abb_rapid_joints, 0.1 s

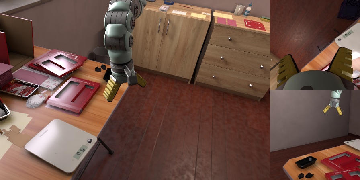R joints -56 0 -28 25 -48 -33 134, 264 298 991, -15 8 -99, 99 9 -14, 87. Torso joints 860. Camera 489 740 1403, -39 -67 -63, -89 44 9
MoveAbsJ [-56.2,0.0,-28.4,25.1,-47.8,-32.7,133.6], vmax, fine, tool0;
g_MoveTo 87.0;
Set_torso [859.6];

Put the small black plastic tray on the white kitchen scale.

MoveAbsJ [-54.7,-2.0,-27.8,26.3,-41.0,-32.8,120.4], vmax, fine, tool0;
